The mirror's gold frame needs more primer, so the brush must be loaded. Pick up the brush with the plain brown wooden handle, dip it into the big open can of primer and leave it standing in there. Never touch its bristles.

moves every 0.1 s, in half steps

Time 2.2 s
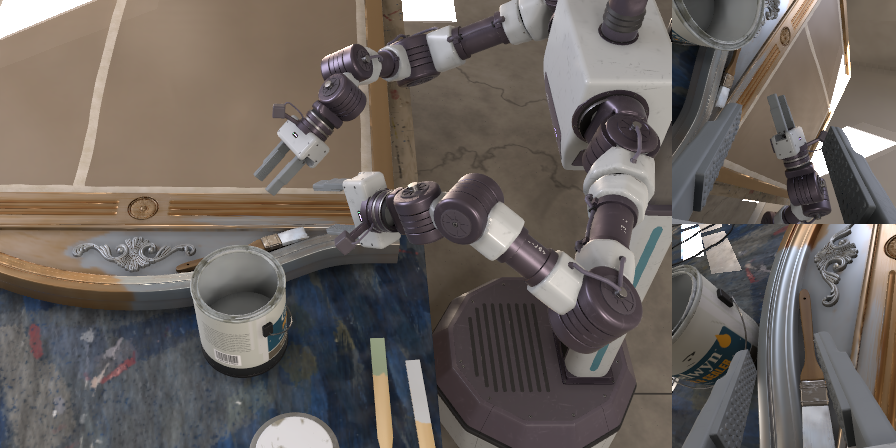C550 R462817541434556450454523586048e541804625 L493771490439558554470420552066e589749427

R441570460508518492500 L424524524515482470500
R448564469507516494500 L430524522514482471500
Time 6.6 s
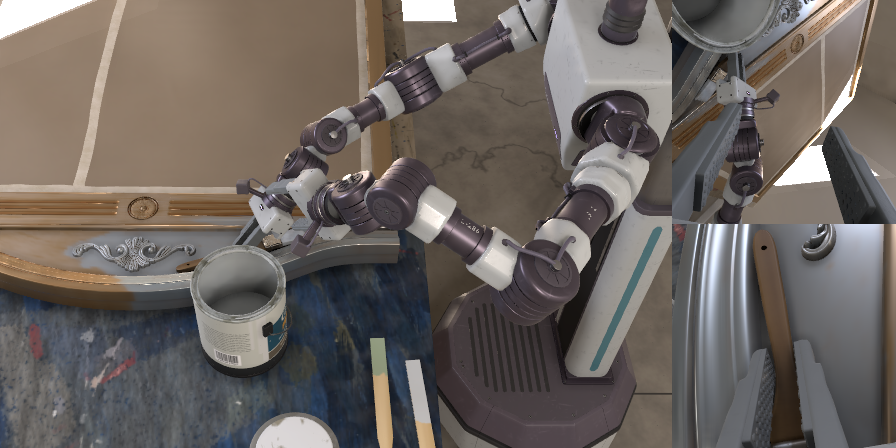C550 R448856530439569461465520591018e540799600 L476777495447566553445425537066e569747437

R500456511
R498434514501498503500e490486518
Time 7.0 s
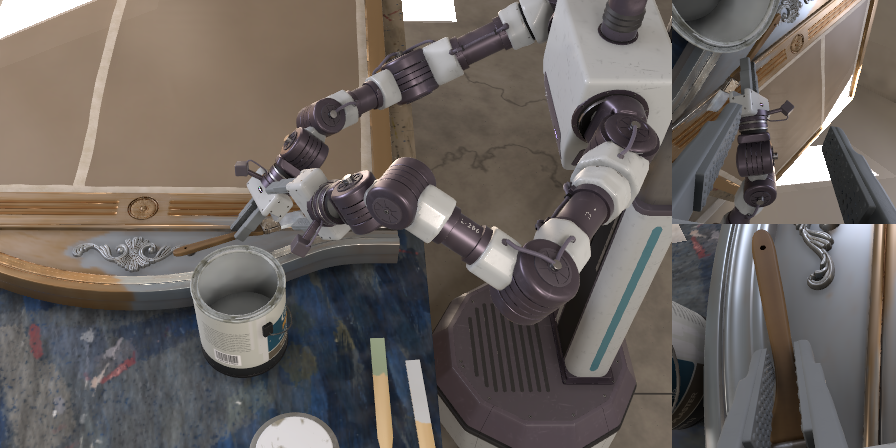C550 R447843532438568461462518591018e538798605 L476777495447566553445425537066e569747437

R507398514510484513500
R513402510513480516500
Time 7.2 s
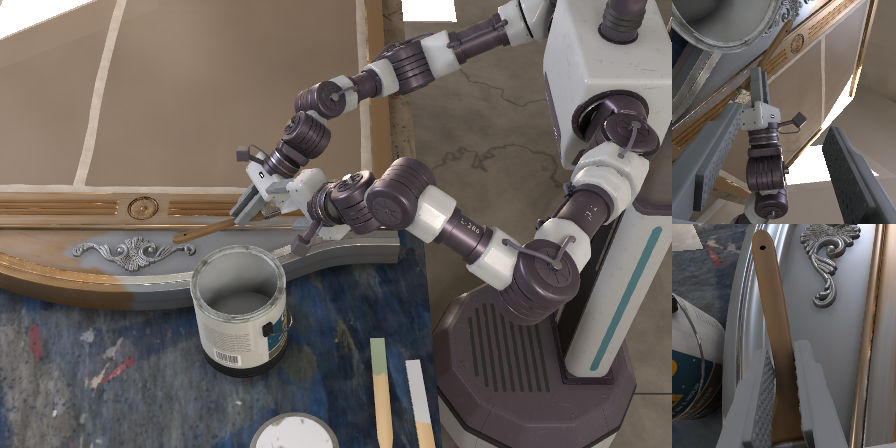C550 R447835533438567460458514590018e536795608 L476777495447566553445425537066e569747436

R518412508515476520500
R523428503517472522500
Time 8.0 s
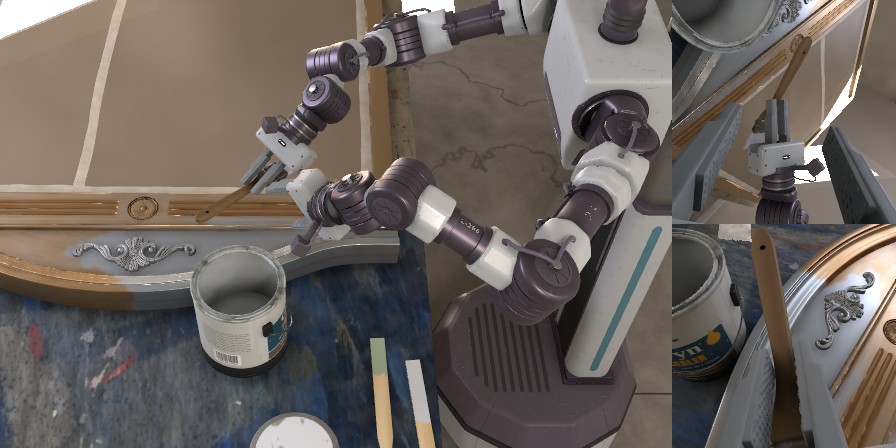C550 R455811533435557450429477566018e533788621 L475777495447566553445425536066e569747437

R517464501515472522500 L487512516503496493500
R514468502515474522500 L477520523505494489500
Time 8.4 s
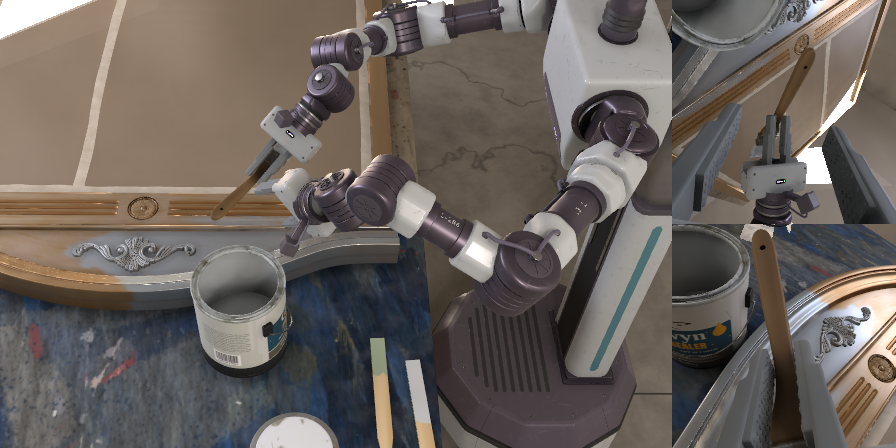C550 R458804533436553444423459549018e532785626 L470781499450568554438429532066e563747440

R517470501517474522500 L463536534506492485500
R516472503515474522500 L459542539508490486500
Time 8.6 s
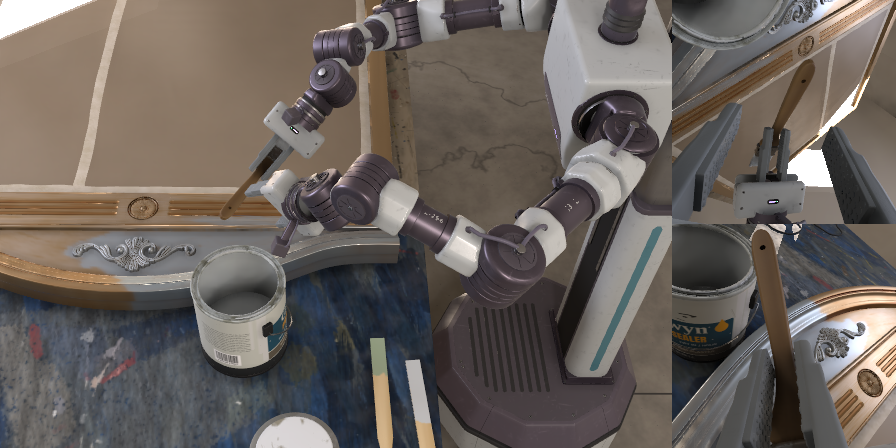C550 R459803533437552442423452541018e532783628 L467784502451569554434431529066e559748444

R514472504515474522500 L458544543507492488500
R514476504513476521500 L460548542505492489500
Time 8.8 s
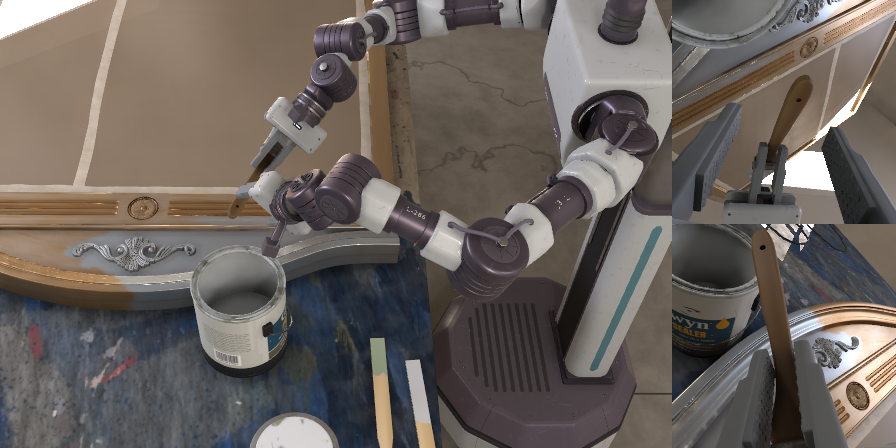C550 R460799533439550439424442529018e532781630 L462790507454570555429434525066e554749448

R512482503512480518500 L463542541504494491500
R510488502507488509500 L469540537502496494500
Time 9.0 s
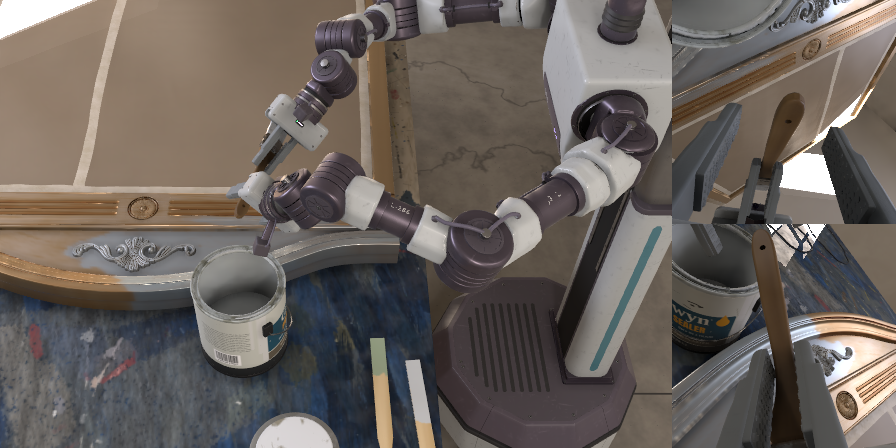C550 R461798533440549437426437522018e532780632 L458795511455571555426436522066e550751453

R506492502503494503500 L476536531502498496500
L480530526
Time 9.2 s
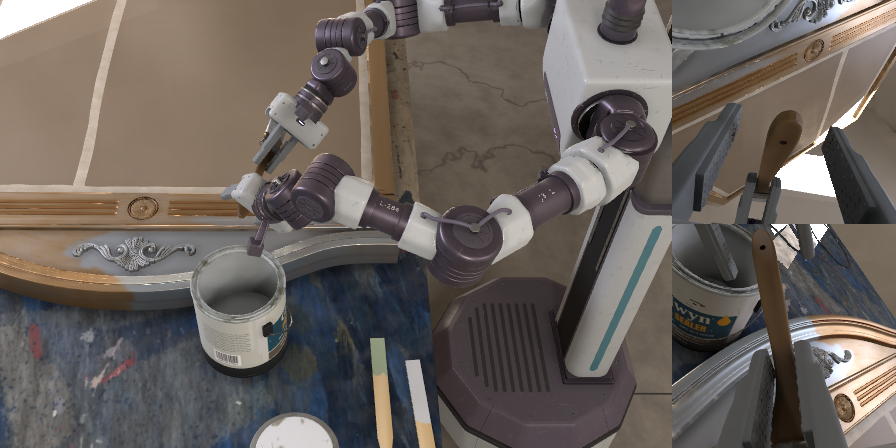C550 R462798533440549436425437521018e531779633 L456798513456571555426437522066e547752456

L487524520500498500500
L494512515
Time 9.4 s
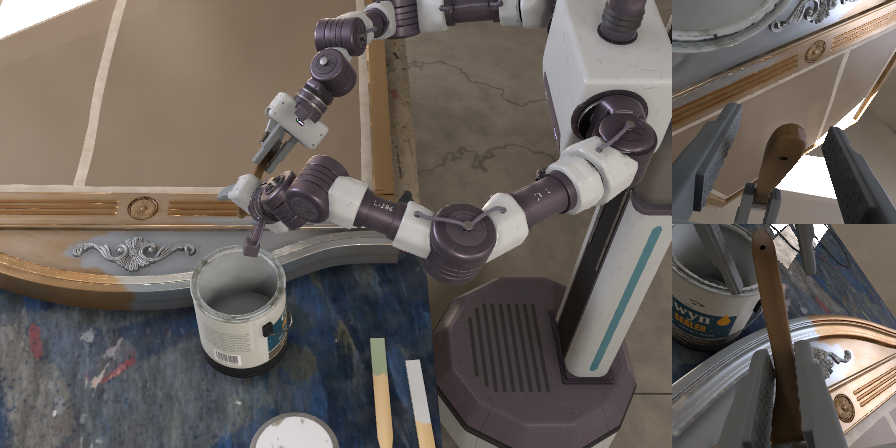C550 R461798533441549436425437521018e531779633 L454801515456571555425437521066e545754459

hold
R504498502
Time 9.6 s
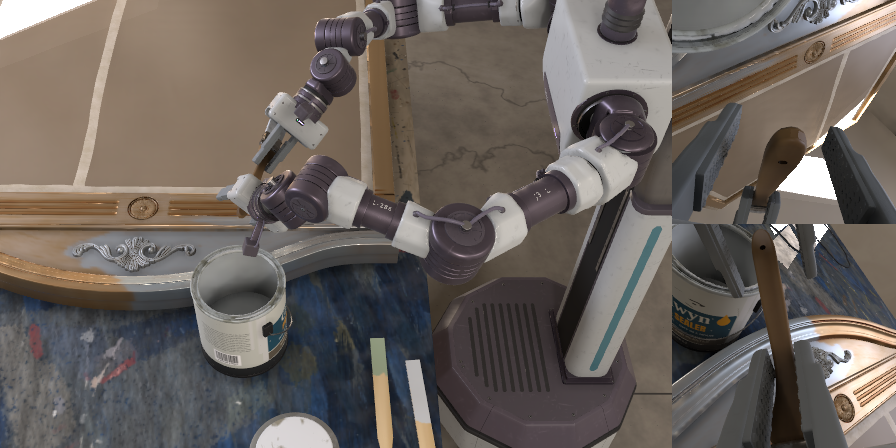C550 R461798533441549436425437521018e531779633 L453801516455571554426437521066e545754459

hold
hold
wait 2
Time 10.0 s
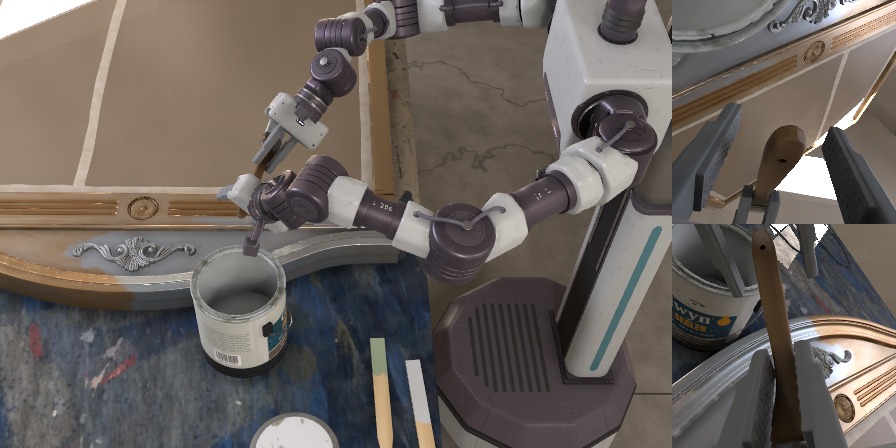C550 R461798533441549436425437521018e531779633 L453801516455571554426437521066e545754459

hold
L506496502
hold
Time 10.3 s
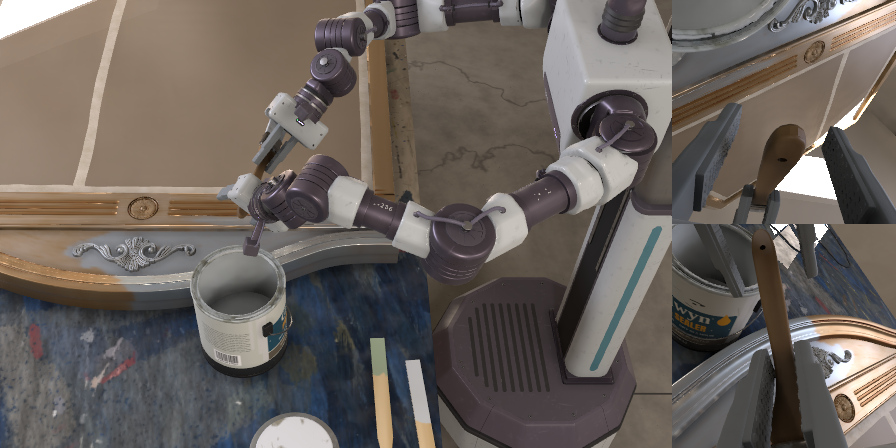C550 R461798533441549436425437521018e531779633 L454801516455571554426437521066e545754459

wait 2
L504494500500500500479
L507492499500500500460
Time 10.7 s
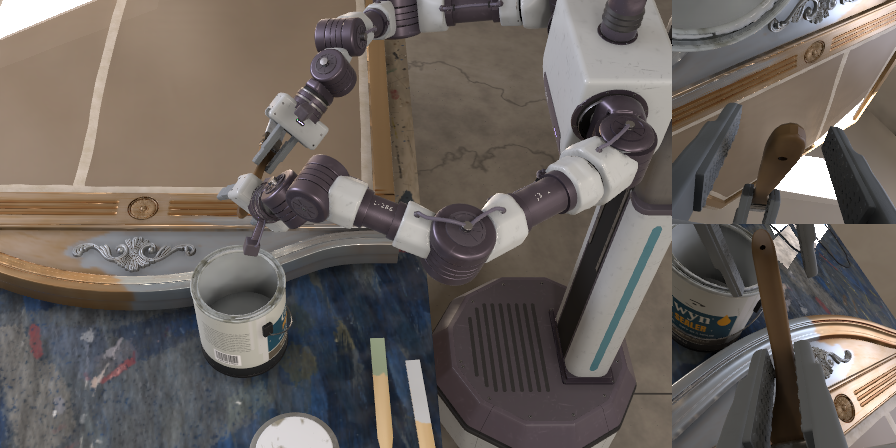C550 R461798533441549436425437521018e531779633 L454801516455571554426437521066e545754459

L507492499500500500460
L504496500500500500460
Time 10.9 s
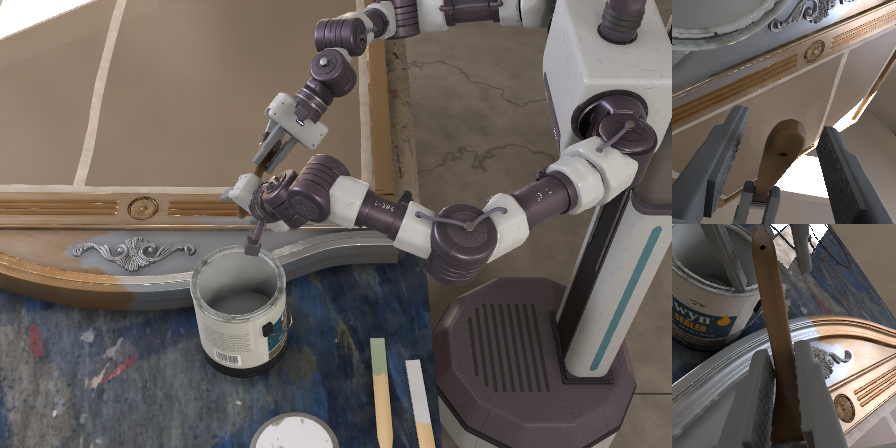C550 R461798533441549436425437521018e531779633 L454800515455571554426437521056e545754458

L504498502500500500460
L503498503500500500460
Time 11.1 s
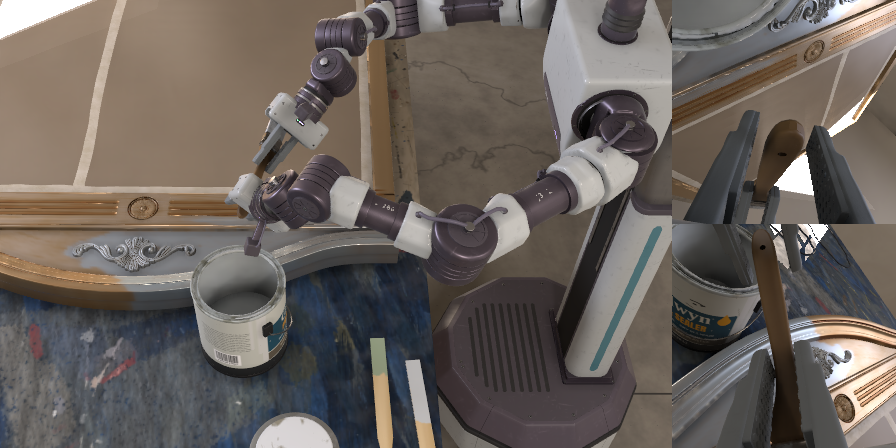C550 R462798533441549436425437521018e531779633 L454800515455571555426437521034e545754458

L503498503500500500466
hold
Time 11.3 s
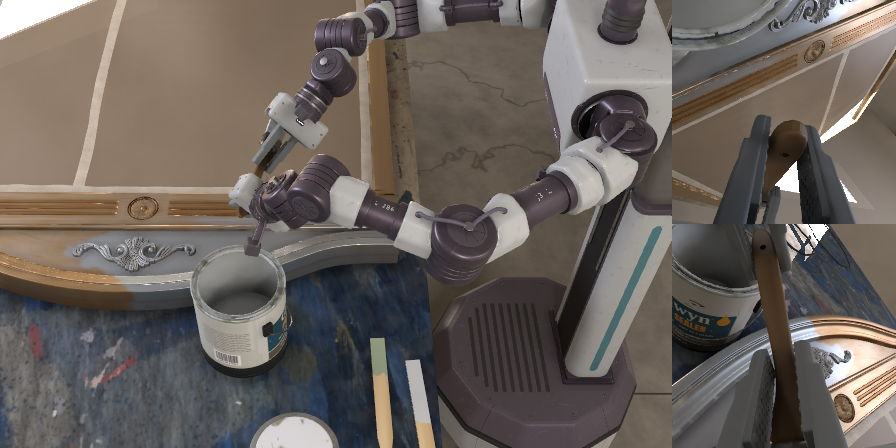C550 R461798533440549436425437521018e531779633 L454800515455571555425437521021e545754458

hold
hold
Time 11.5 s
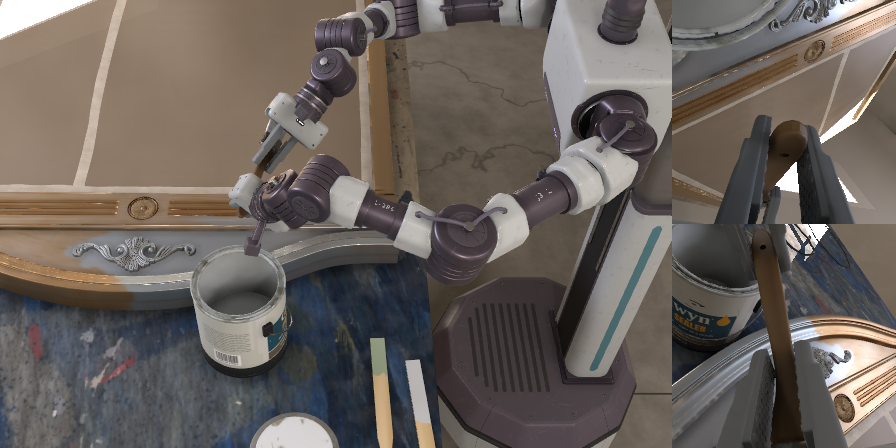C550 R461798533440549436425437521018e531779633 L454800515455571555425437521021e545754458

hold
R504498502500500500524
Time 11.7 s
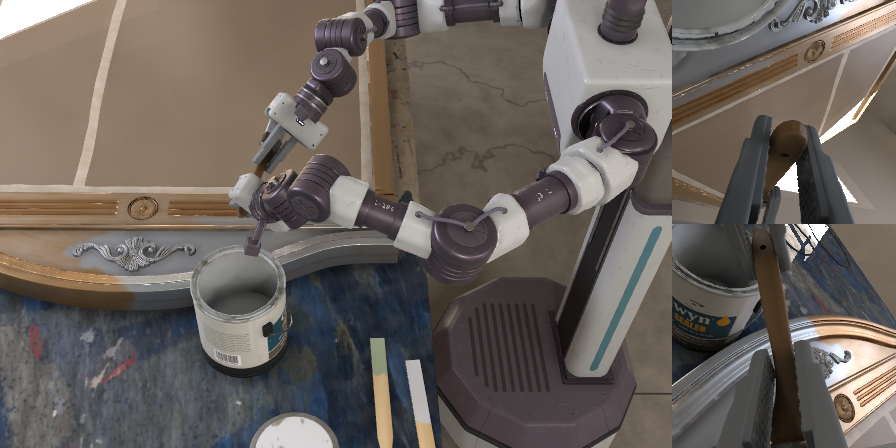C550 R461798533440549436425437521018e531779633 L454800515455571555425437521020e545754458

hold
hold
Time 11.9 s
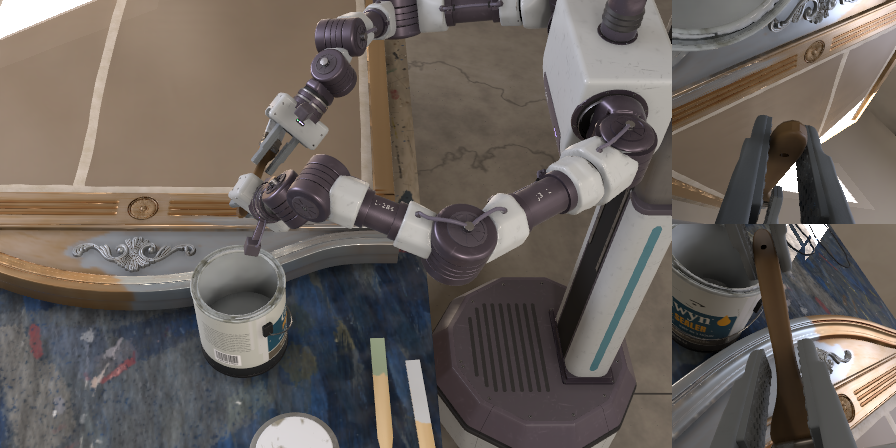C550 R462798533440549436425437521023e531779633 L454800515455571554425437521020e545754458

hold
L504498502
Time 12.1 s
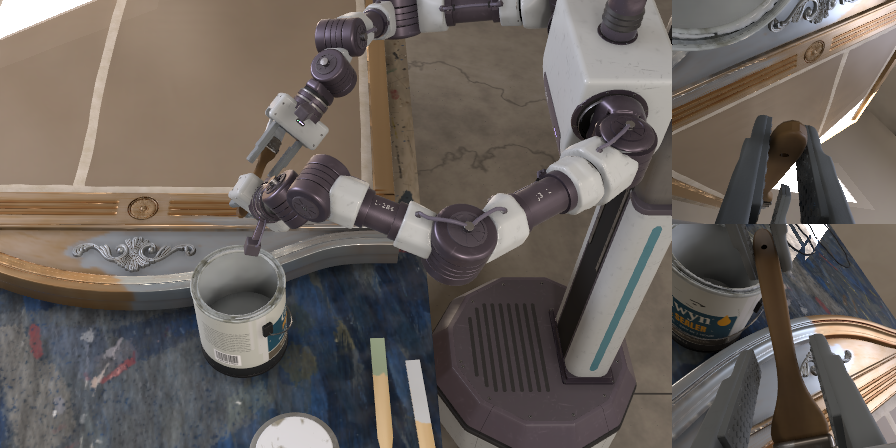C550 R462798533440549436425437521042e531779633 L454800515455571554425437521020e545754458

hold
R506496507500500500513
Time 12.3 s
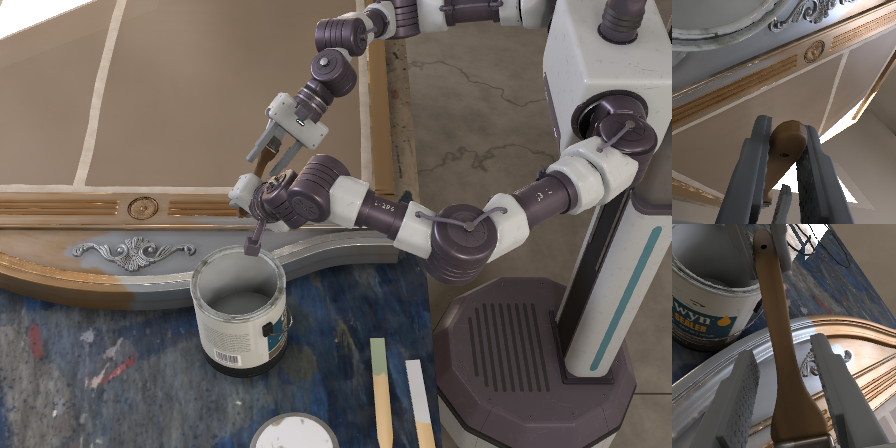C550 R462798533441549436425437521042e531779633 L454800515455571554426437521020e545754458

R520484524
R536468542500500500524 L503496499
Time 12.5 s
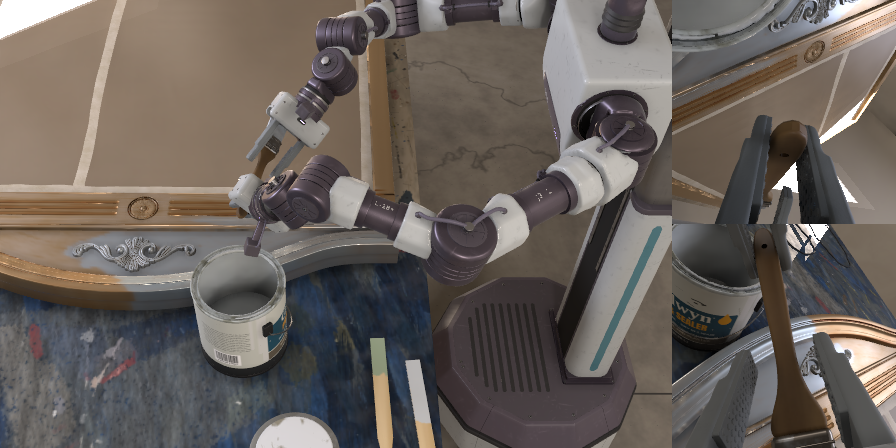C550 R463797534441549436425437521049e532779634 L454800515455571555425437521020e545754458

R552456561 L498492484497500503500
R561452572500500500521 L493486466494502504500
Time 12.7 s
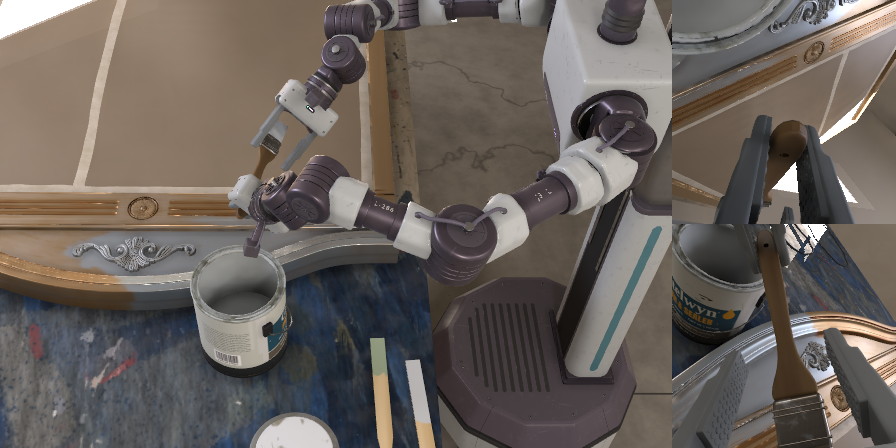C550 R467793540440549436425437521067e533777640 L454800514455571554426437522020e545753458

R562452579 L485476448488504508500
R559452580500500500518 L479464437481506509500
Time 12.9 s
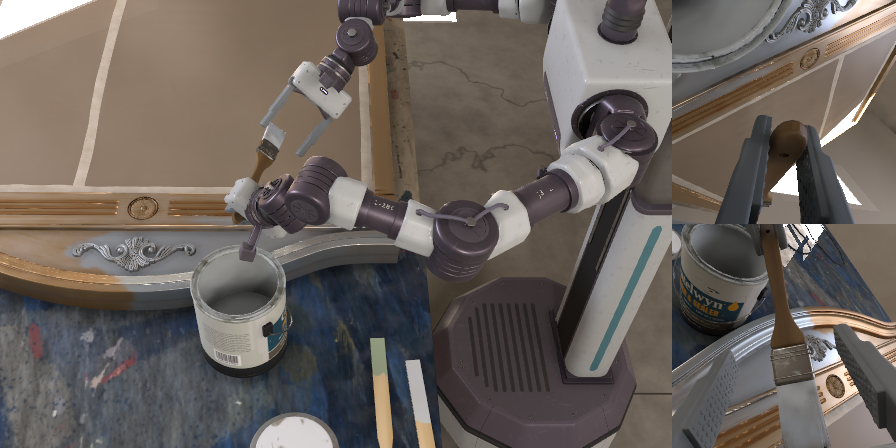C550 R474788547440549436426437521079e535775647 L452798509454572552427436525020e545751458

R554458578 L472448427475506513500
R549464569500498500521 L472436429470508515500
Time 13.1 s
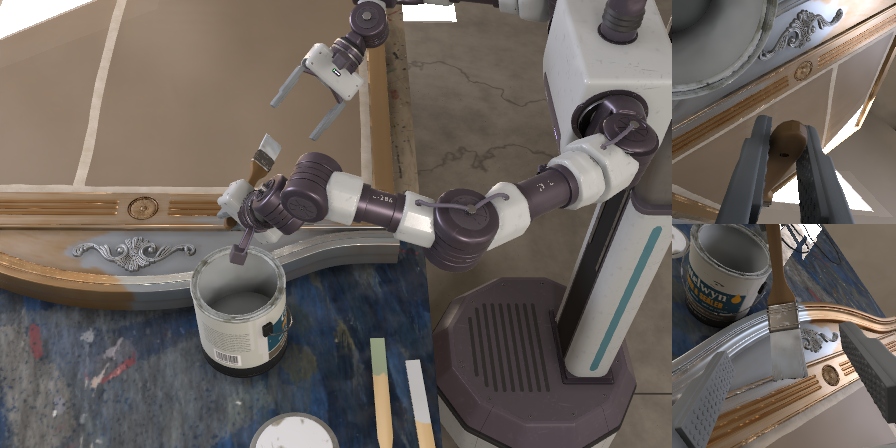C550 R478785553440549437426436522087e537772655 L450795503453574549430435530020e545745460

R540470559 L472428434466508518500
R532476547 L477426442463508519500
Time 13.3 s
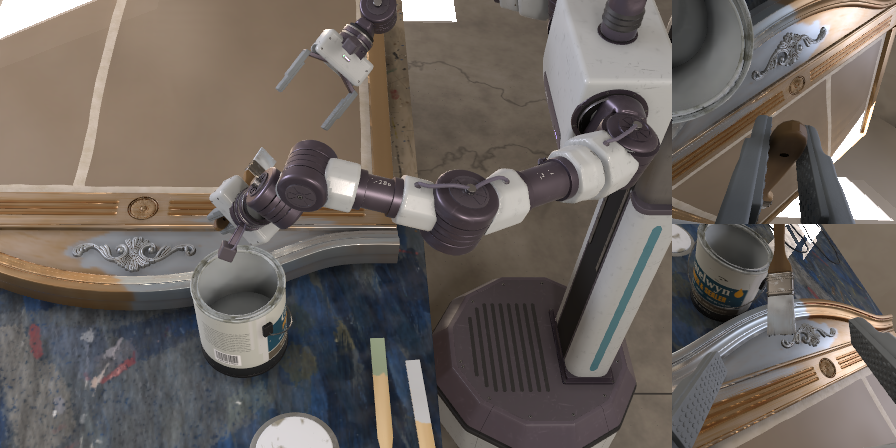C550 R482782560440548436426436521104e540770660 L447789496450576542435435539020e544739463

R519486526 L482428451464508517500
R510494511 L484428456464510517500
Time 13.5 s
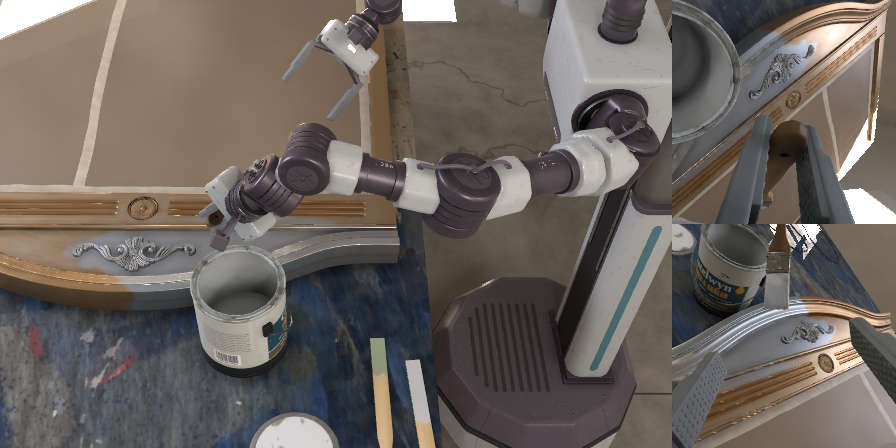C550 R485780564440548436426436521104e542769663 L444781490446577534440437549020e544733466

L485430463466510518500
L489436469465508520500
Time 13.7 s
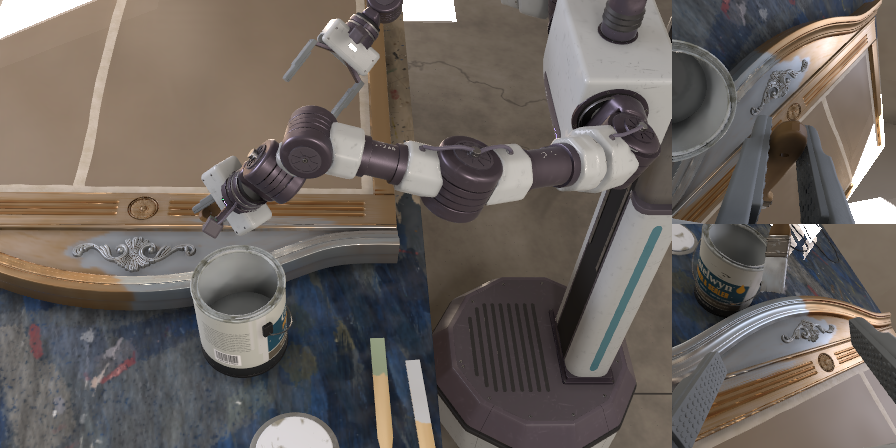C550 R485779565440549436426437521104e542769663 L442773485442577525447441561020e544728469

L494438473465508520500e512462503
L498444475466510518500
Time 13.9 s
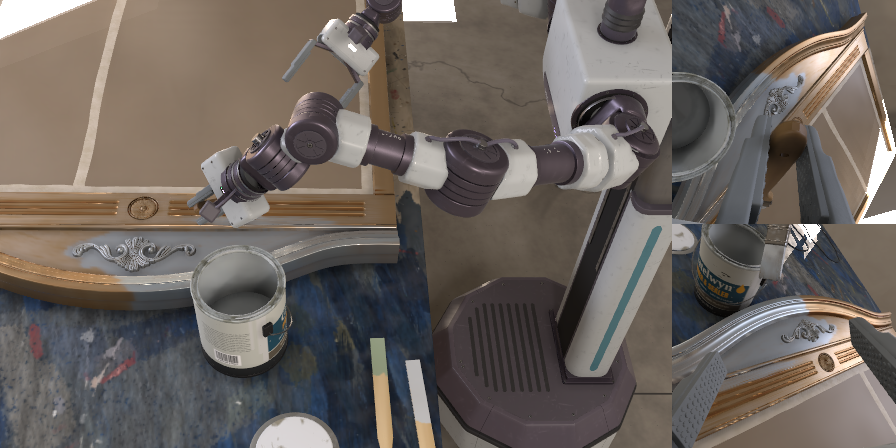C550 R485780565441549436426437521104e542769663 L441768482438576519452444568020e546724468

L498450475466510518500
L500460474466510518500
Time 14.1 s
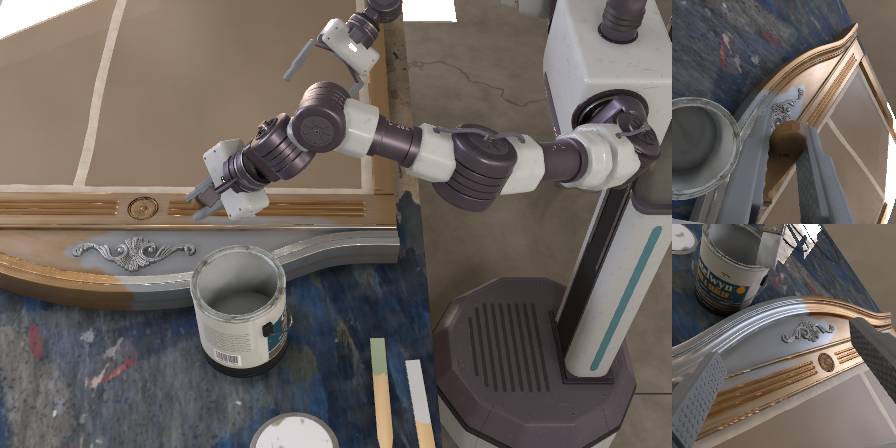C550 R485779565441549436426437521104e542769663 L440763480434574513458450576020e548721467

L502472470466508518500
L503480467466510518500
